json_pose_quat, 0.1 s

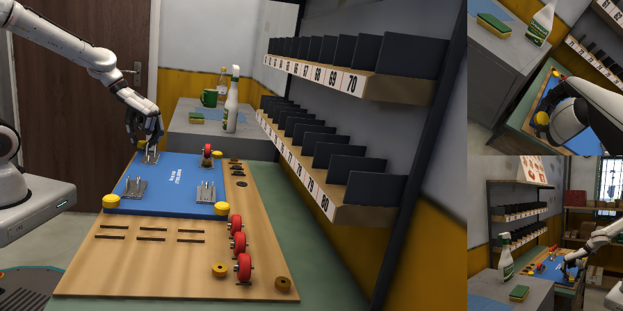R 336 343 64, 2 0 -100, 95 32 2, 30, tips 21 36 177, 34 87 178, 9 89 178, -15 61 79, -32 59 72. Base. Camera 888 -692 423, -20 93 -31, 96 24 12
{"arm": {"position": [0.336, 0.343, 0.064], "rotation": [0.006, 0.582, 0.813, 0.006], "gripper": 0.030, "thumb": [0.021, 0.036, 0.177], "index": [0.034, 0.087, 0.178], "middle": [0.009, 0.089, 0.178], "ring": [-0.015, 0.061, 0.079], "little": [-0.032, 0.059, 0.072]}, "base": [0.000, 0.000, 0.000]}

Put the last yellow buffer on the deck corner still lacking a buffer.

{"arm": {"position": [0.338, 0.343, 0.056], "gripper": 0.015, "thumb": [0.024, 0.071, 0.166], "index": [0.031, 0.072, 0.173], "middle": [0.008, 0.075, 0.172], "ring": [-0.015, 0.062, 0.079], "little": [-0.031, 0.059, 0.072]}}
